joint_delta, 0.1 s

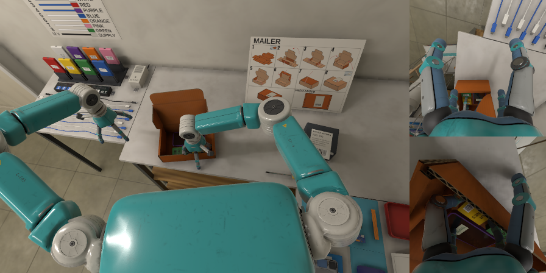R joints 83 12 -86 81 79 -76 -1, 406 45 778, 3 0 -100, 3 100 0, 60, tips 0 -36 122, 76 0 122, 0 37 123, -77 0 121. L joints 108 73 -116 99 111 -65 -100, 477 357 919, 1 0 -100, 73 68 0, 126, tips 0 73 123, 72 0 123, 0 -73 123, -73 0 123. Torso joints 394. Base. Camera -10 -69 1653, 48 8 -87, -6 -99 -13

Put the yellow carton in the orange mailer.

R509507510508510490498503t500499500i500500500m500501499r502500501 L500500500500500500500500t500500500i500500500m500500500r500500500 B500500500
